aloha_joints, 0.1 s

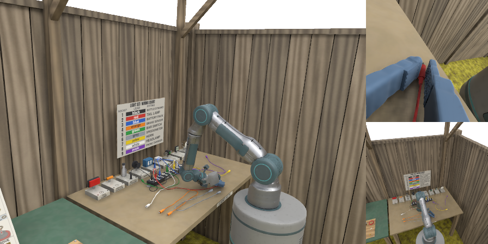R joints 5 54 116 -50 75 -15, 326 -208 867, -64 -68 -36, -76 64 13, 10. Torso joints 188. Base. Camera -215 1284 1619, 47 -85 -23, -87 -50 5
[0.086, 0.943, 2.033, -0.864, 1.307, -0.269, 0.12, 0.188, 0.000, 0.000, 0.000]

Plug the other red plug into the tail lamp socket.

[0.086, 0.887, 2.040, -0.841, 1.320, -0.299, 0.10, 0.188, 0.000, 0.000, 0.000]
